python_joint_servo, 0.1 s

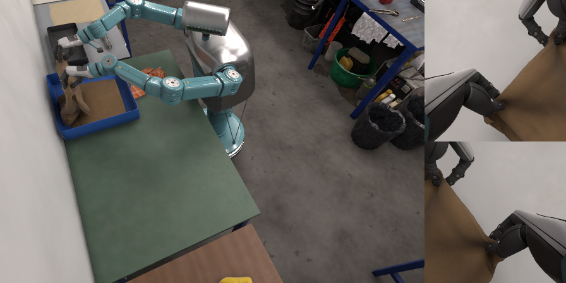R joints 120 32 -94 75 38 -40 56, 808 -167 1055, 65 0 -76, 74 21 64, 2, tips 16 32 125, 22 49 125, 7 50 126. L joints 120 8 -95 61 34 -49 67, 808 15 1054, 65 0 -76, -75 18 -64, 2, tips 16 -32 124, 21 -50 125, 9 -50 126. Torso joints 150. Base. Camera 663 1008 1977, -29 -45 -84, -90 43 8
right.servo_j([2.088, 0.552, -1.637, 1.312, 0.661, -0.706, 0.986])
right.gripper.move(0.002)
right.move_thumb(0.016, 0.032, 0.125)
right.move_index(0.022, 0.049, 0.125)
right.move_middle(0.007, 0.050, 0.126)
left.servo_j([2.094, 0.138, -1.659, 1.069, 0.586, -0.860, 1.171])
left.gripper.move(0.002)
left.move_thumb(0.016, -0.032, 0.124)
left.move_index(0.021, -0.050, 0.125)
left.move_middle(0.009, -0.050, 0.126)
torso.move(0.150)
base.move(0.000, 0.000, 0.000)

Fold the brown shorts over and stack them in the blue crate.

right.servo_j([2.099, 0.586, -1.666, 1.383, 0.696, -0.742, 0.998])
right.gripper.move(0.000)
right.move_thumb(0.019, 0.066, 0.110)
right.move_index(0.018, 0.026, 0.113)
right.move_middle(0.005, 0.038, 0.119)
left.servo_j([2.087, 0.178, -1.658, 1.163, 0.604, -0.920, 1.186])
left.gripper.move(0.000)
left.move_thumb(0.019, -0.066, 0.109)
left.move_index(0.018, -0.027, 0.113)
left.move_middle(0.005, -0.038, 0.119)
